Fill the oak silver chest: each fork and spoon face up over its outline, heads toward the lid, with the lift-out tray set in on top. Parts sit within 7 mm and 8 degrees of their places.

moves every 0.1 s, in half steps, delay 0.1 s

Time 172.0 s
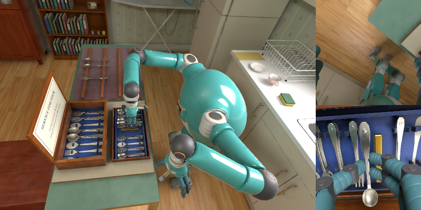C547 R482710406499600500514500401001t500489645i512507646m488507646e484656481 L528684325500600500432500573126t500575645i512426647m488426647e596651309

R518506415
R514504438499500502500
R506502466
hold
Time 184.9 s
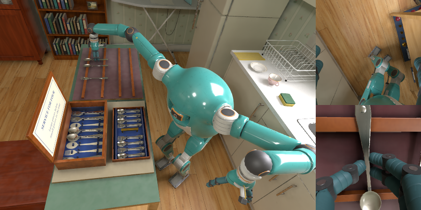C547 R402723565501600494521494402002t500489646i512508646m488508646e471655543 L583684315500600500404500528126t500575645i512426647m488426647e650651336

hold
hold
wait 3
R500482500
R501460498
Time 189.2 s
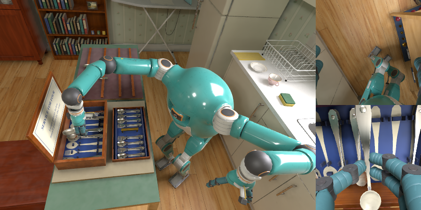C547 R427702384500600501514501401002t500489645i512508646m488508646e447655455 L583684315500600500404500528126t500575645i512426647m488426647e650651336

R497500501497500501500
hold
hold
R501516491501500503500e504498498
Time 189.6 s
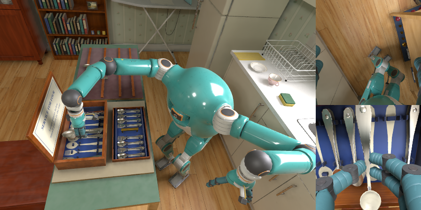C547 R427702383500600500514500401002t500489645i512508646m488508646e447655454 L583684315500600500404500528126t500575645i512426647m488426647e650651336

R498534485499500506500
R498550487499500506500
R500562496
R500560500
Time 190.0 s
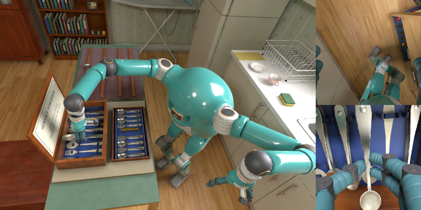C547 R427708381497600500514500401002t500489645i512508646m488508646e447657453 L583684315500600500404500528126t500575645i512426647m488426647e650651336

R500548500
R502532501
R502520501
R499510502
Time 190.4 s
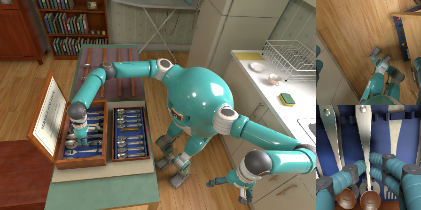C547 R427719381497600500514500401002t500489645i512508646m488508646e446662454 L583684315500600500404500528126t500575645i512426647m488426647e650651336

hold
hold
hold
Rt500508497i500494497m500493497
Rt500501500i500499500m500499500
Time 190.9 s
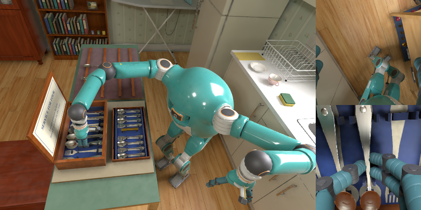C547 R427721381497600499514500401002t500489645i512508646m488508647e446663454 L583684315500600500404500528126t500575645i512426647m488426647e650651336

Rt500499500i500502500m500502500
Rt500498500i500503500m500503500
Rt500497499i500504499m500504499
Rt500495499i500506500m500506500
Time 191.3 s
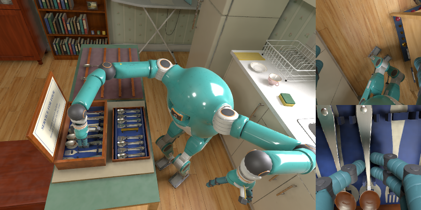C547 R427721381497600499514500401007t500487646i512511646m488510647e446663454 L583684315500600500404500528126t500575645i512426647m488426647e650651336

Rt500497499
Rt500498500
hold
hold
R500486500
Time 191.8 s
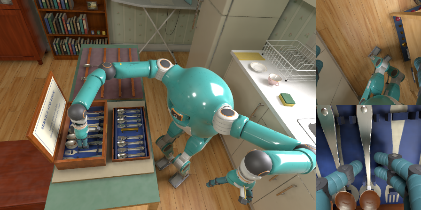C547 R427721381497600499514500401016t500483645i512516646m488516647e446663454 L583684315500600500404500528126t500575645i512426647m488426647e650651336

R500460500
R500430500e508462495
R501406498e514450492
R500404512
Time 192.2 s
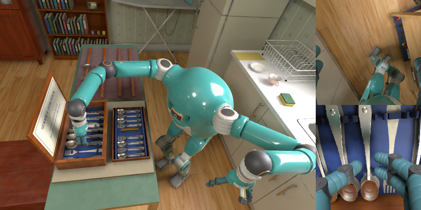C547 R426712381497600499514500401016t500483645i512516646m488516647e447659454 L583684315500600500404500528126t500575645i512426647m488426647e650651336

R497418533
R494440561
R492466588
R490488606
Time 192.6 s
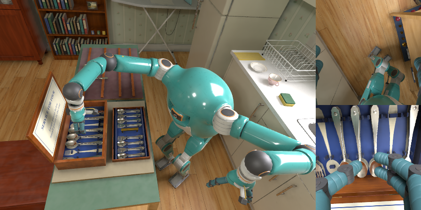C547 R426694388496600499514500401016t500483645i512516646m488516647e447650460 L583684315500600500404500528126t500575645i512426647m488426647e650651336

R490496610501498498500e488492609
R490500610
R491500609
R491502609
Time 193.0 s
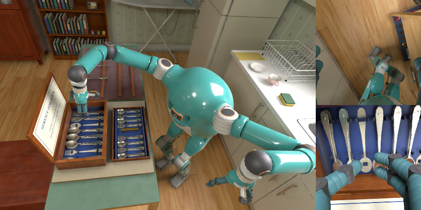C547 R424692412496600499515500401016t500483645i512516646m488516647e444649483 L583684315500600500404500528126t500575645i512426647m488426647e650651336

R491500609501498498500
R491500609
R491500609
R491500609501500498500
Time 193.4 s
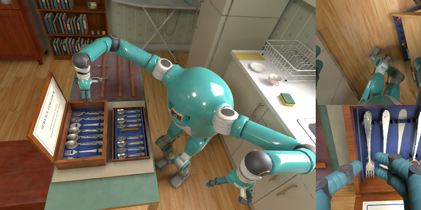C547 R422693436497600499516500401016t500483645i512516646m488516647e447650506 L583684315500600500404500528126t500575645i512426647m488426647e650651336

R491500609
R491498609501498498500
R489500608
R489500608
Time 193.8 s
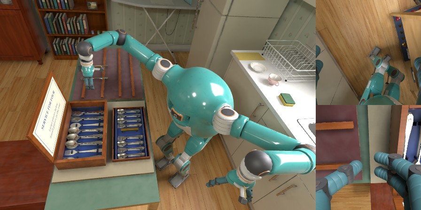C547 R420693460498600499516500401016t500483645i512516646m488516647e456651525 L583684315500600500404500528126t500575645i512426647m488426647e650651336

R491500609
R491500609501498498500
R491500609e548506548
R489502608e548512545
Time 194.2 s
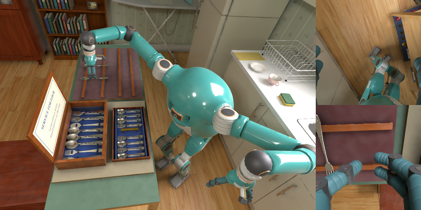C547 R418693484499600499517500401016t500483645i512516646m488516647e468651538 L583684315500600500404500528126t500575645i512426647m488426647e650651336

R489506608
R489512608
R490518606
R490526603501498498500
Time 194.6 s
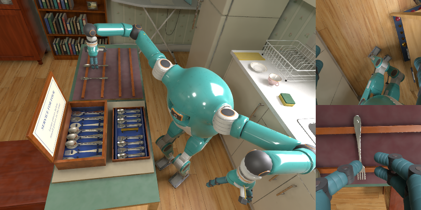C547 R416694508499600499518500402016t500483645i512516646m488516647e478652547 L583684315500600500404500528126t500575645i512426647m488426647e650651336

R490532603
R491538602
R492544600e524510514
R492542588
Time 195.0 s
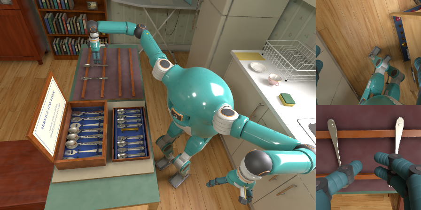C547 R414700528500600499518499402016t500483645i512516646m488516647e485653551 L583684315500600500404500528126t500575645i512426647m488426647e650651336

R493534570
R497522545
R499508518
hold
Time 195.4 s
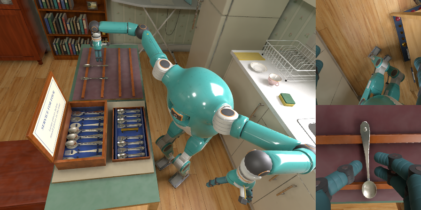C547 R412708547500600500519500402016t500483645i512516646m488516647e487654553 L583684315500600500404500528126t500575645i512426647m488426647e650651336

hold
hold
R483516497497500501500t500499500i500501500m500501500
R469534493494498499500
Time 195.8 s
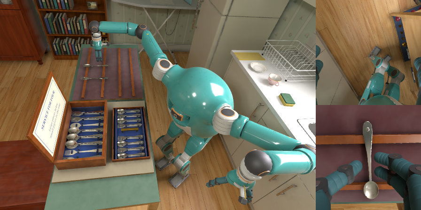C547 R412709547500600500519500402016t500483645i512516646m488516647e487654553 L583684315500600500404500528126t500575645i512426647m488426647e650651336

R469548493492498498500
R475556495491500499500
R487548499493500500500
R496532500
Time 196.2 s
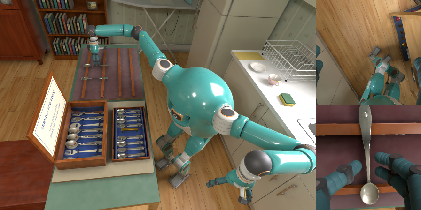C547 R406718546501600494519494402018t500482645i512517647m488517647e480655549 L583684315500600500404500528126t500575645i512426647m488426647e650651336

R500516500
hold
hold
R500502500t500504500i500495500m500494500
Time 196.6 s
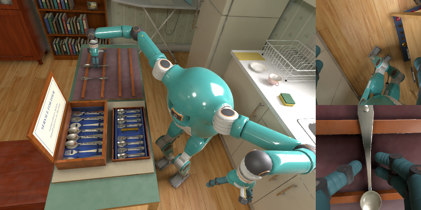C547 R405723546501600493520493402018t500482645i512517647m488517647e479656549 L583684315500600500404500528126t500575645i512426647m488426647e650651336

R500504500
Rt500504500i500495500m500494500
Rt500505500i500495500m500494500
Rt500505500i500495500m500494500
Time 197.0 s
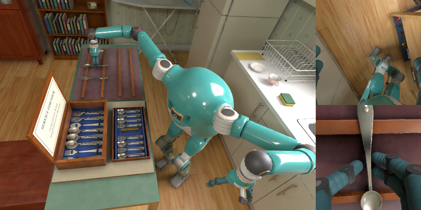C547 R405723546501600494519493402011t500484646i512512647m488511647e479656549 L583684315500600500404500528126t500575645i512426647m488426647e650651336

Rt500505500i500495500m500494500
Rt500506499i500495500m500495499
Rt500503499i500499500m500498499
Rt500509496i500496498m500494497
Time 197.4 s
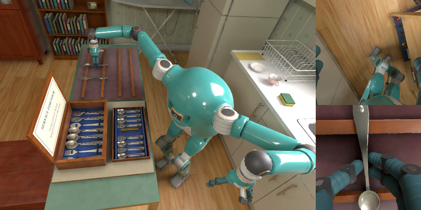C547 R405722546501600494519494402005t500485647i512507647m488507647e479656549 L583684315500600500404500528126t500575645i512426647m488426647e650651336

Rt500515493i500492495m500490495
Rt500518492i500489495m500488494
Ri500490495
R500500496
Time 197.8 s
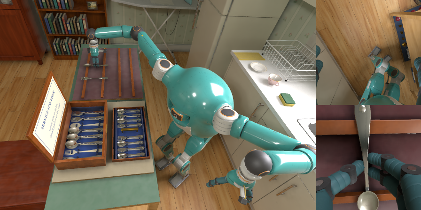C547 R405723546501600494519494402002t500487645i512506646m488505646e479656549 L583684315500600500404500528126t500575645i512426647m488426647e650651336

R500484496
R499464497i500489495
R502436489
R505418473e503498502
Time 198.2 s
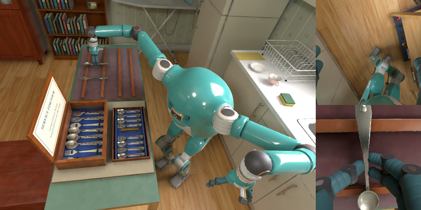C547 R405717545501600493519493402002t500487645i512507646m488506646e480655549 L583684315500600500404500528126t500575645i512426647m488426647e650651336

R508424447
R511444423503500499500
R513468405
R515486397501502498500
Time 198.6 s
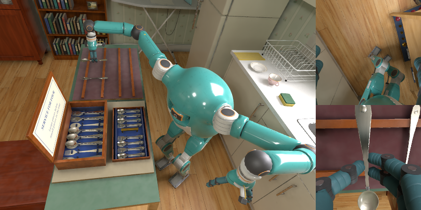C547 R407703532501600494519494402002t500487645i512507646m488506646e480654549 L583684315500600500404500528126t500575645i512426647m488426647e650651336

R514496394501502498500
R514498394
R514496394500500500500
R515496397502502501500
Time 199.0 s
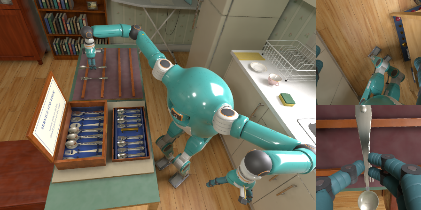C547 R411701509501600496518495402002t500487645i512507646m488506646e476653546 L583684315500600500404500528126t500575645i512426647m488426647e650651336

R516496395
R516496395
R513496396501500498500
R513496396
